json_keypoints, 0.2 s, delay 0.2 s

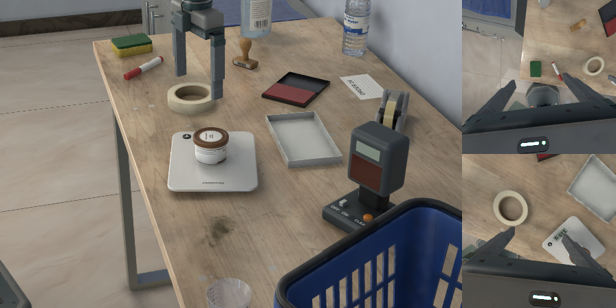R 600 -455 106, -1 -1 -100, 0 -100 1, 128. L 706 -38 288, 0 0 -100, 0 -100 0, 128. Camera -183 -1673 796, 50 70 -51, 82 -58 0
{"right": {"points": [600.8, -453.8, 226.5, 600.2, -380.9, 105.9, 600.0, -528.9, 107.1]}, "left": {"points": [706.3, -37.9, 408.4, 706.0, -111.6, 288.2, 706.1, 36.4, 288.6]}}

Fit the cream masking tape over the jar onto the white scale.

{"right": {"points": [642.4, -364.3, 200.4, 642.2, -290.7, 80.2, 642.1, -438.7, 80.6]}, "left": {"points": [706.3, -37.0, 408.3, 706.2, -110.9, 288.2, 706.2, 37.1, 288.3]}}
